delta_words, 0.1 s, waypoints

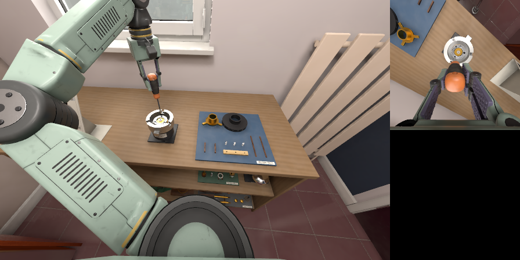R -162 253 473, -1 100 0, -85 -1 -53, 31. Base. Camera 521, 0 74 67, 100 0 0

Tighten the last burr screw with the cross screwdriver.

R left 2 near 2 ccw 43 close 9 B500500500
